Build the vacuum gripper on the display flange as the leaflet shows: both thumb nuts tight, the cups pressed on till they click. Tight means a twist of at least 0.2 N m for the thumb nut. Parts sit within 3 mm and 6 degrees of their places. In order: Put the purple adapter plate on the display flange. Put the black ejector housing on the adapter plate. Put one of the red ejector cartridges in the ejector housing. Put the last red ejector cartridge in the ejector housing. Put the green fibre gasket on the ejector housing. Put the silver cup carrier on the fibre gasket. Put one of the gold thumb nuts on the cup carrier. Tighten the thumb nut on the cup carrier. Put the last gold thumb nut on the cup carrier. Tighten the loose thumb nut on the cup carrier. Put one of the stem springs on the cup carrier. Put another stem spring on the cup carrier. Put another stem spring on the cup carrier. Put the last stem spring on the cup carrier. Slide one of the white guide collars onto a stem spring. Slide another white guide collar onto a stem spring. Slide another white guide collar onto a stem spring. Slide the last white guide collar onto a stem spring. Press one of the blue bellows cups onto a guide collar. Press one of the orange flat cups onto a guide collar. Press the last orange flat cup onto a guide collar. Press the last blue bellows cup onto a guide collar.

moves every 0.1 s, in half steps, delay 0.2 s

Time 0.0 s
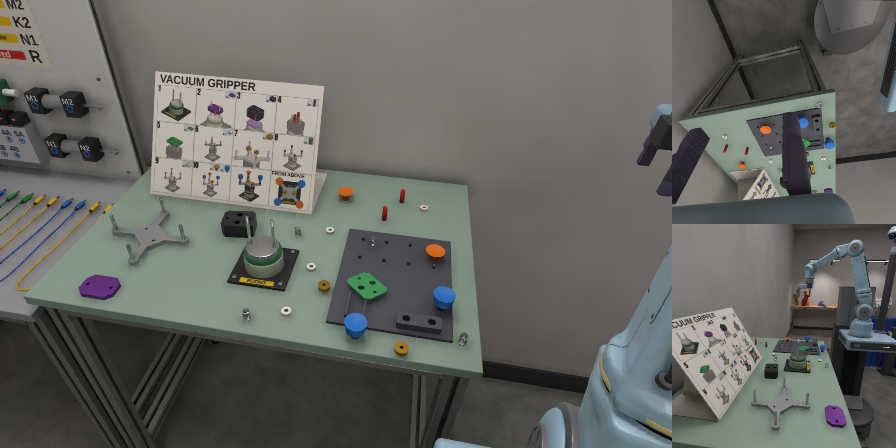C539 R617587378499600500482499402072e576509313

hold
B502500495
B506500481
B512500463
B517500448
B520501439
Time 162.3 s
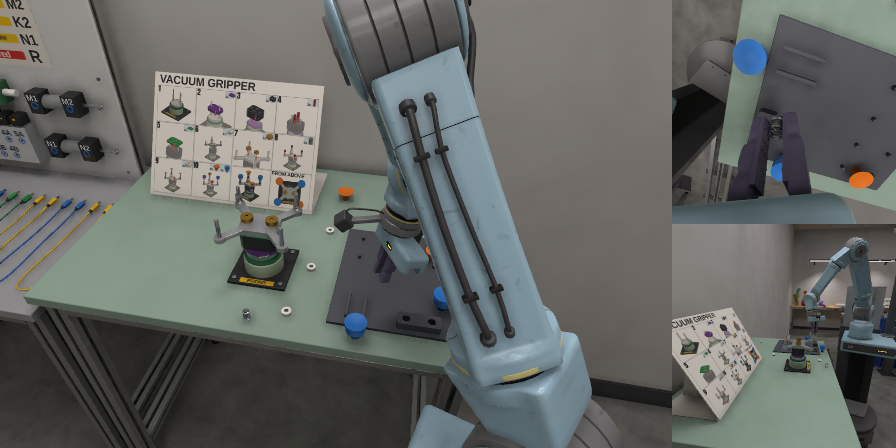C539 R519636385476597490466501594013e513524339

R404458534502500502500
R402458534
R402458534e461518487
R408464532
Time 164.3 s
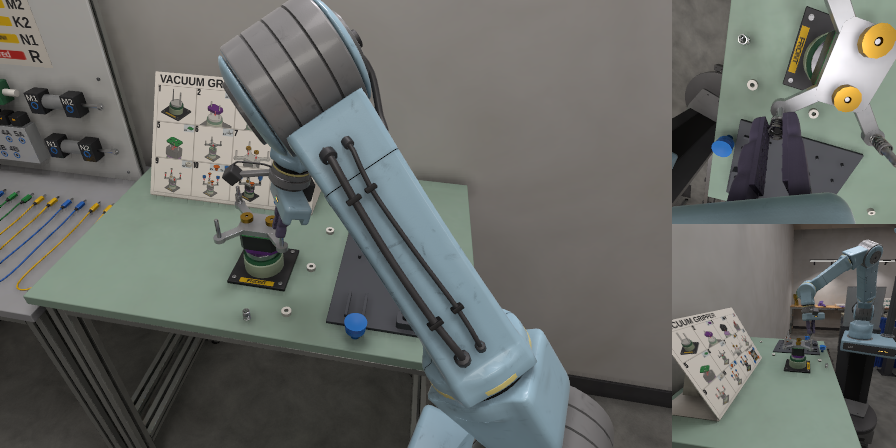C539 R477628399476597491467500594013e495533335

R500516500
hold
hold
hold
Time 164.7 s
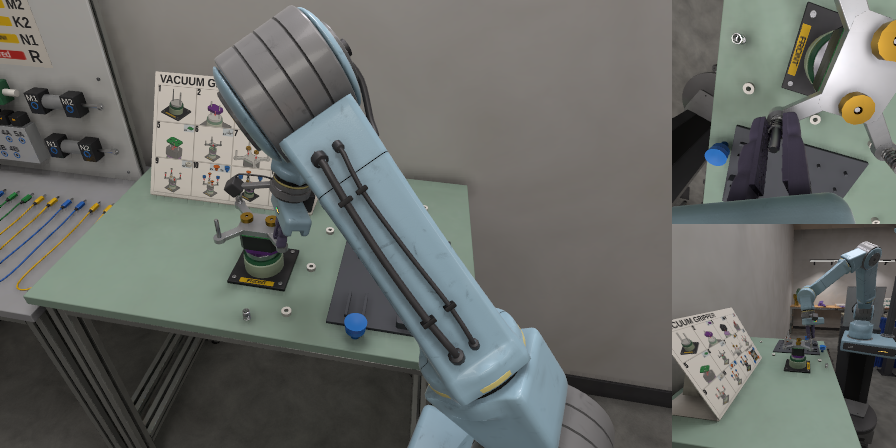C539 R477632399476597491467500595013e493536337

R500502500500500500514
R500502500500500500508
hold
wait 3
R500498502
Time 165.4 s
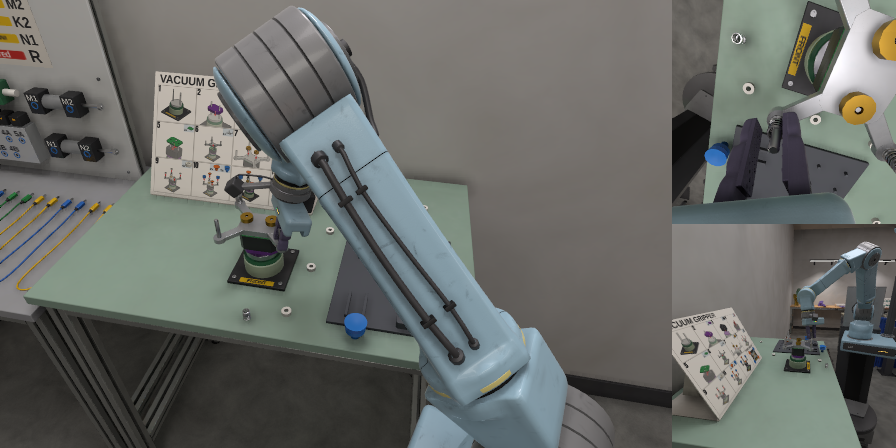C539 R477632399476597491467501595020e493536337

R498498504
R500488504
R506468504
R510448499500500500505
R505438494502500496500
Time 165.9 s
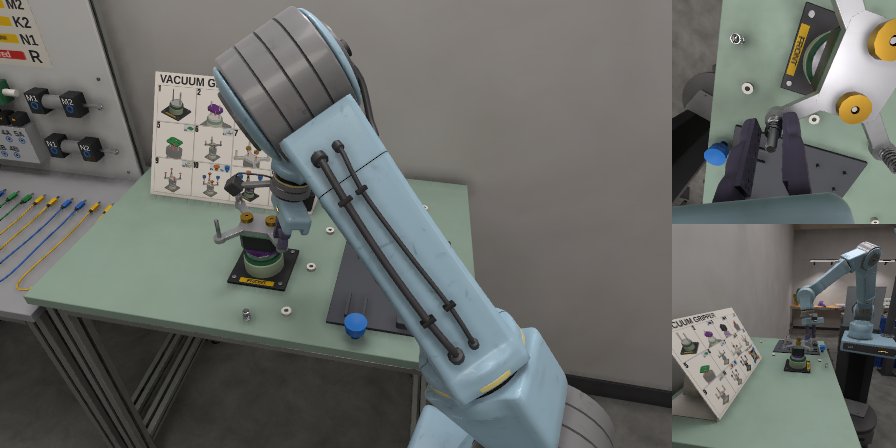C539 R477632400476597491467501595021e493536337

R484456475503500490500
R456492451507500481497
R441530437508500475500
R443556440506500477500
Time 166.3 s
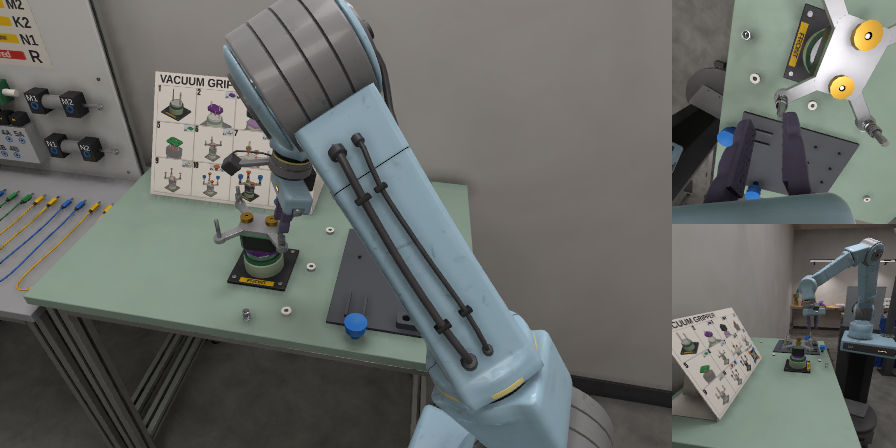C539 R478621399478597492467500595026e496530331

R454576452505500482500
R467590467505500488500
R476598476503500492500e441560491
R485600485502500494500
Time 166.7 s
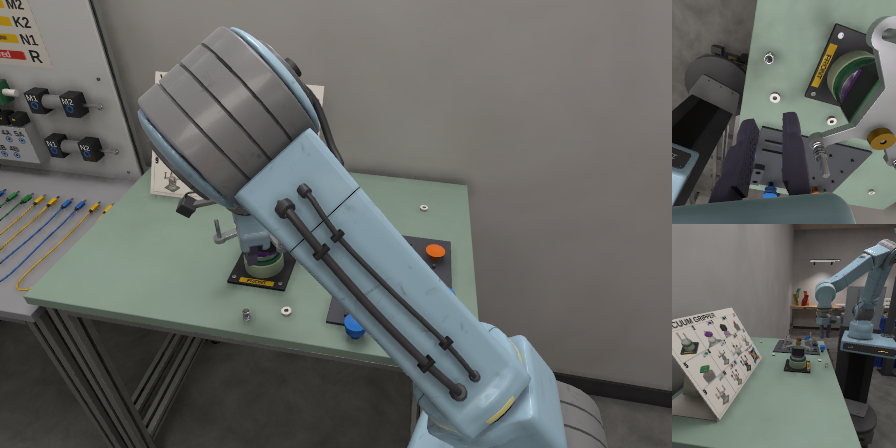C539 R466631385496600497467501595023e483537319

R494584495
R500564498
R500538500
R500514500
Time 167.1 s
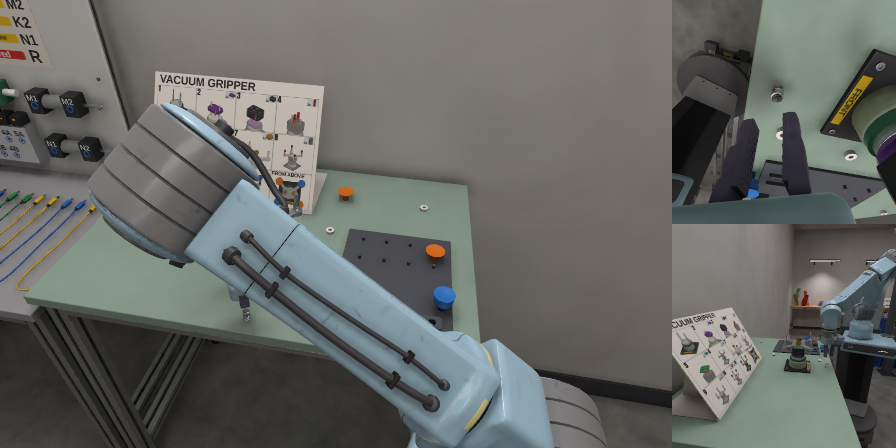C539 R462652382501600499468501595023e473549319

hold
hold
R500500500
R500504500
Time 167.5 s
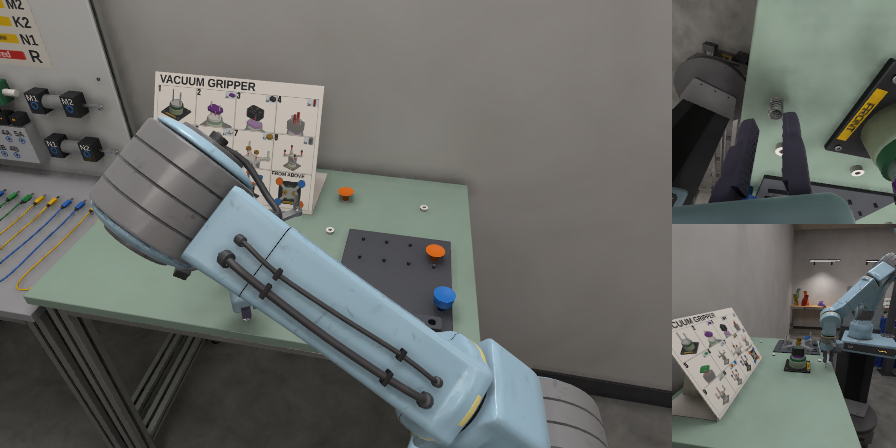C539 R462657381500600499468501595023e471552321

R500508500
R500512502
R500516502
R500520500
R500520498
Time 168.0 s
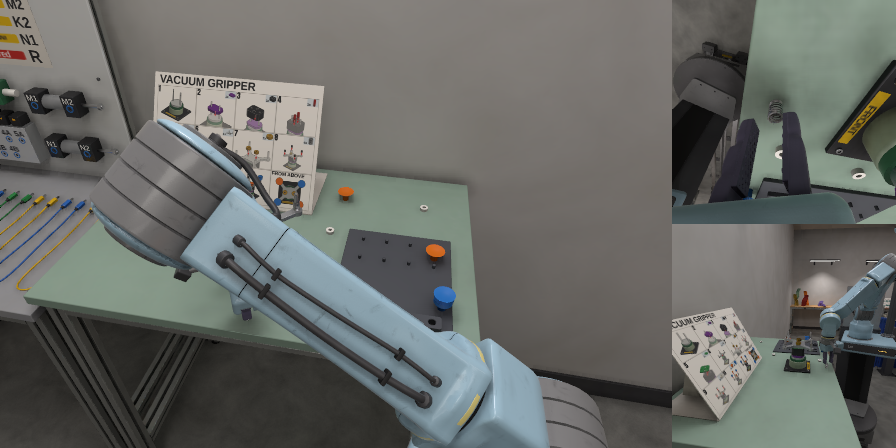C539 R462658381500600499468501595023e471553322

R500514500500500500494
R500506500
R500502498
R502500498500500500490
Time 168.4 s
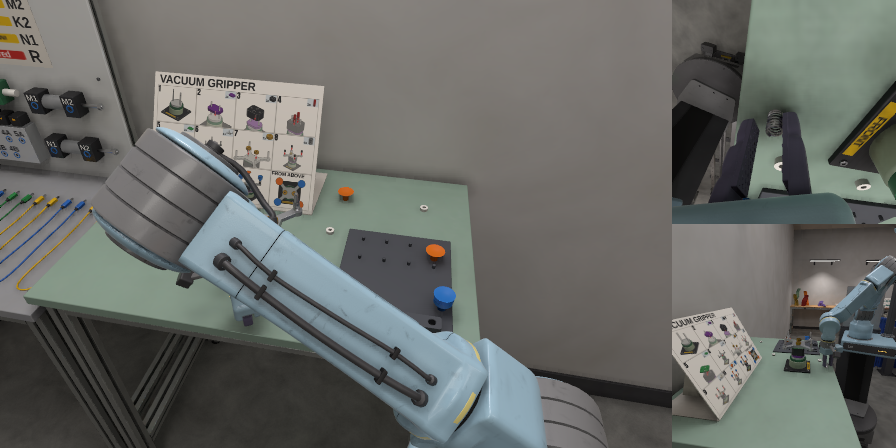C539 R462662381500600499468501595023e470555323

hold
hold
hold
R498498500
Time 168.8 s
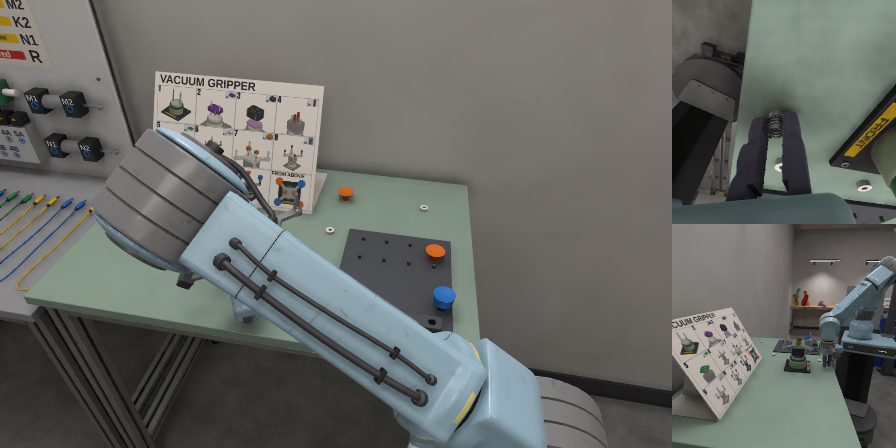C539 R463662381500600499468501595014e470555323

R500486500
R500472500
R500458500
R498452500
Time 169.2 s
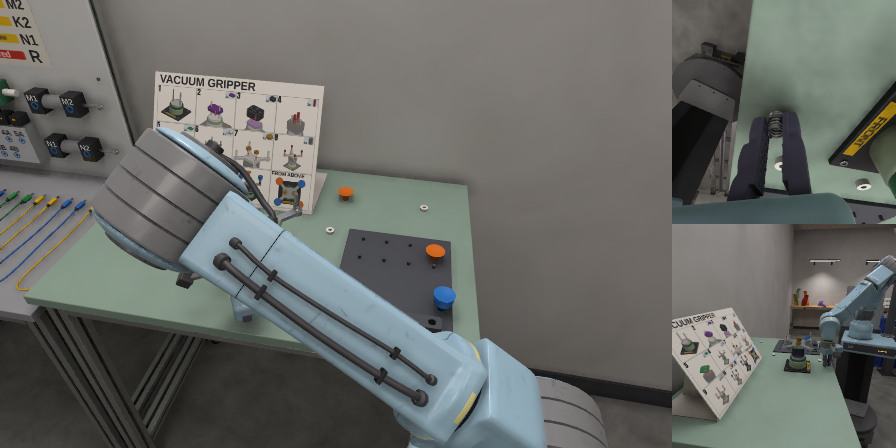C539 R462661381500600499468501595013e470554322

R500458500
R500468502
R500484502
hold
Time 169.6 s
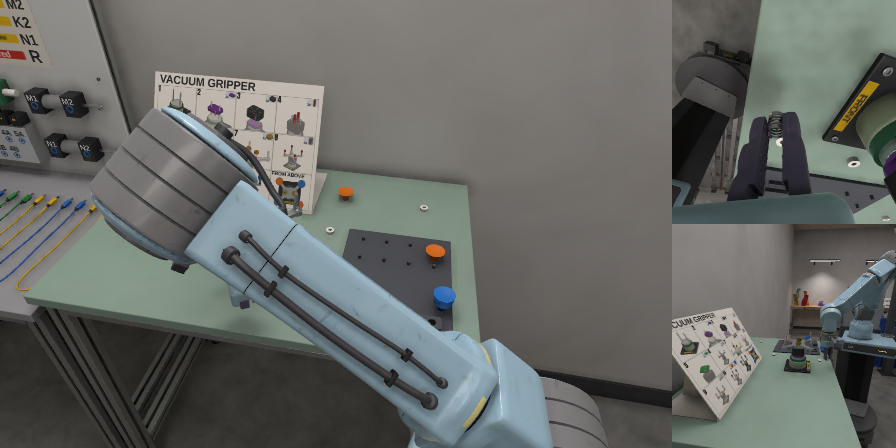C539 R462652381500600499467501595013e473549320

hold
R498476502
R496448504
R493424515
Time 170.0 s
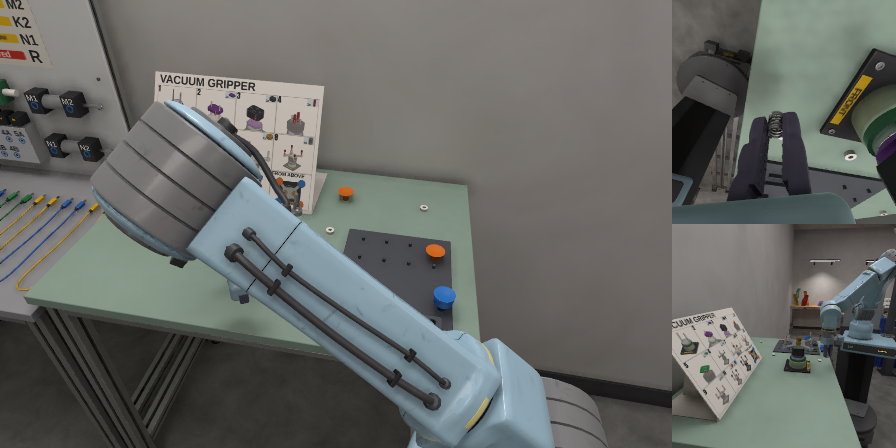C539 R462650382501600499468501595013e474548319

R484412529
R474416548
R463426563
R458440574
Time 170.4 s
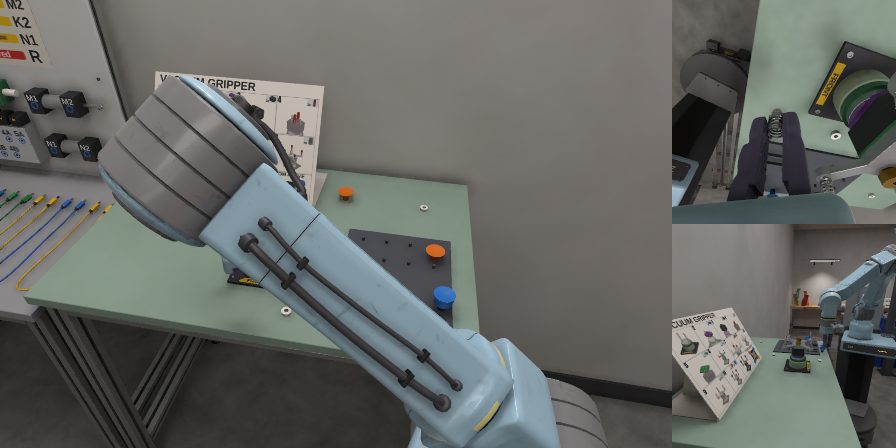C539 R460635385500600499467501595013e478542318

R458452574
R467478557
R479502536
R489508517
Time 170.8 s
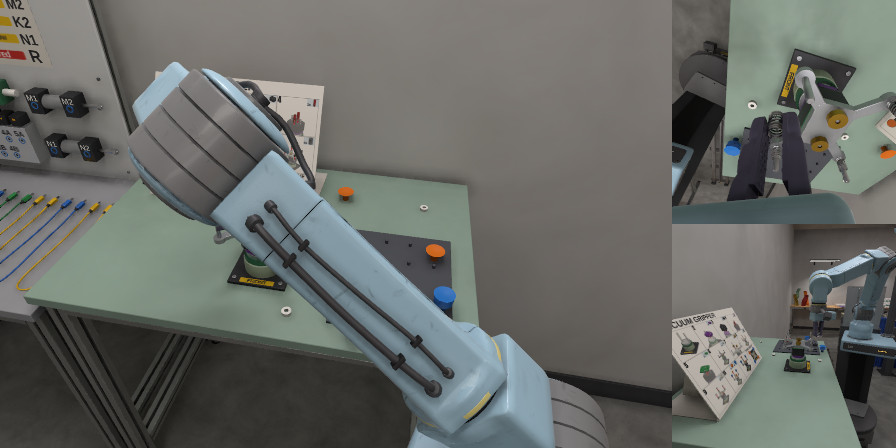C539 R453622398501600499468501595013e479545327

hold
hold
hold
R498504500
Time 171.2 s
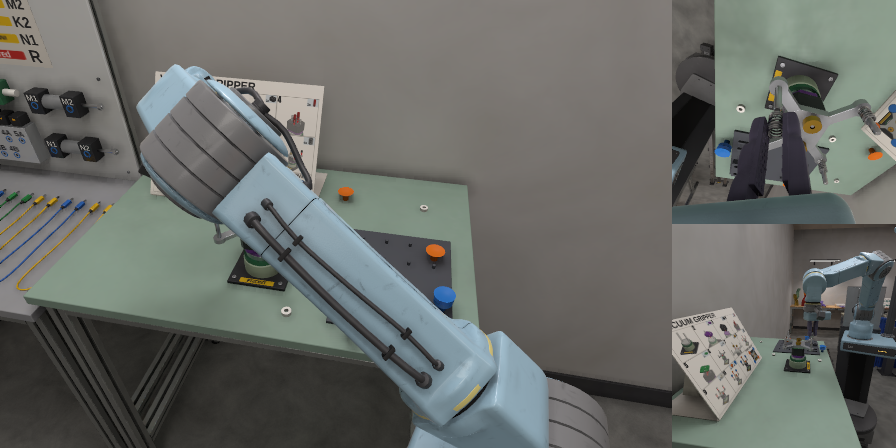C539 R449621404500600499468501595013e478549332

R498510500
R498512502
R500514502
R500522500
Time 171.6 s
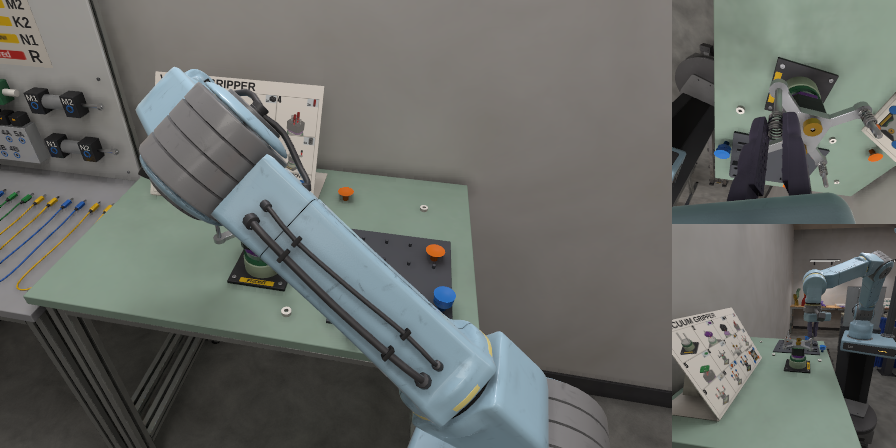C539 R449622404500600499467501595013e477549332

R500532498
R500538500
R500538500
R500528500
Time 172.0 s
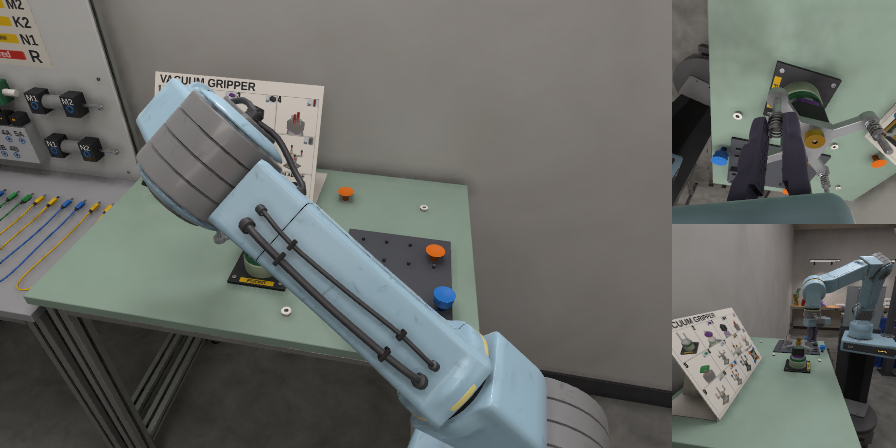C539 R449628405500600499468501595013e476551332

R500514500
hold
hold
hold
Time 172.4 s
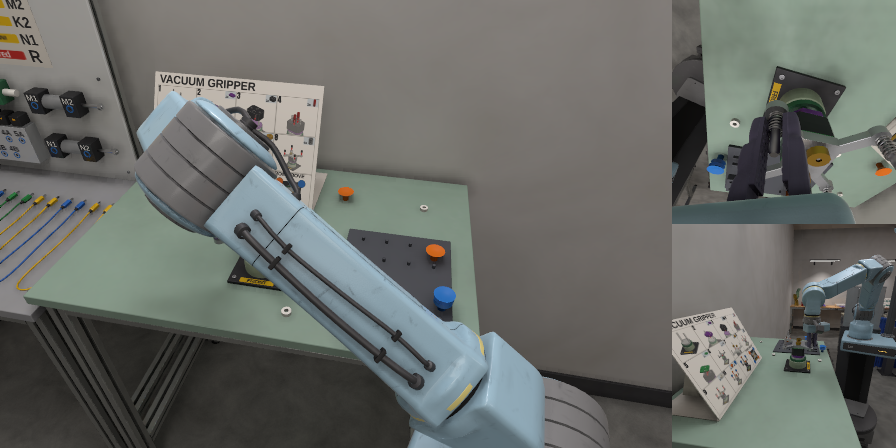C539 R449633405500600499468501595013e475554333

R500500500500500498514
R500500500500500498508
R500500500500500500500
R500500500
hold
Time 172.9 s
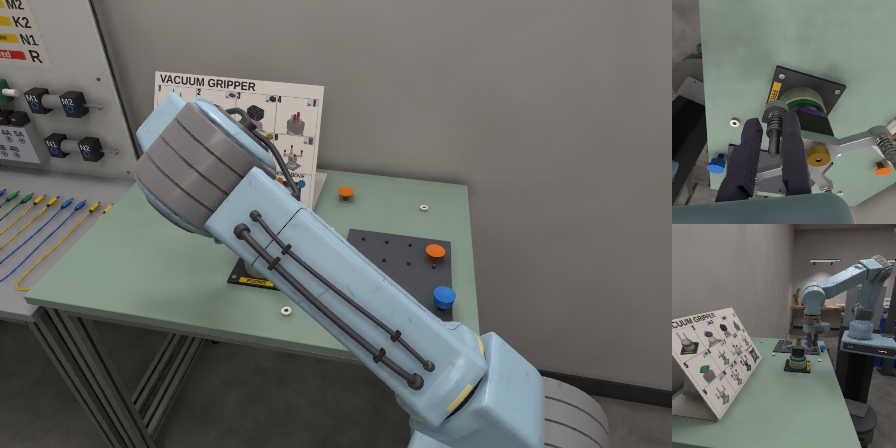C539 R449633405501600499468502595023e474554333

R498500502
R498488504
R498466502
R500444500500498502500
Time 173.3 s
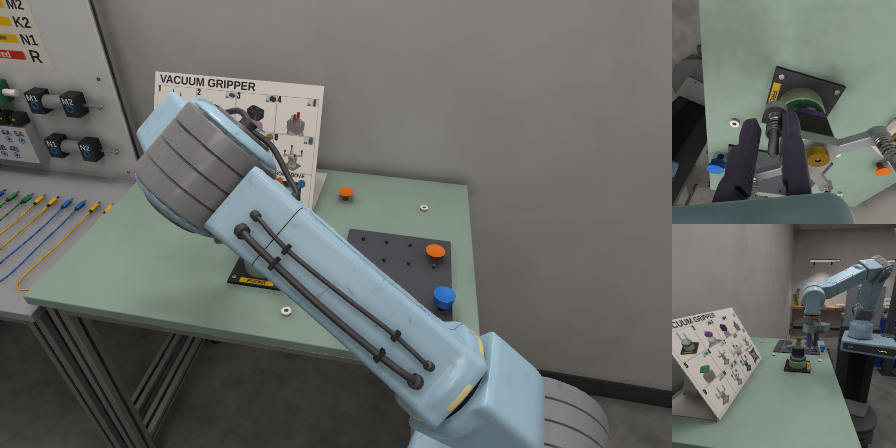C539 R448633405501600499468501595021e475554333

R502428500
R510430501500490500507e517472491
R520448500502476498500e519472492
R528472500502466496500
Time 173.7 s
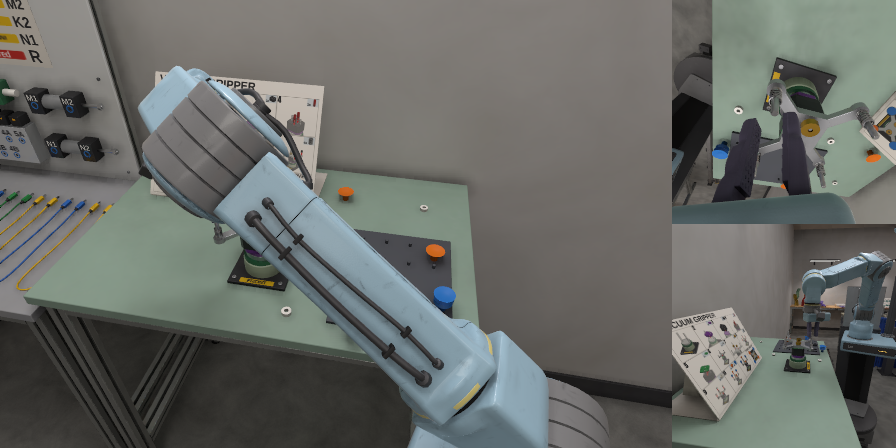C539 R449620405500600499466501594021e478549332

R532494501502464496500
R532506503502462496500
R532510501502462496500
R532508501504462498500
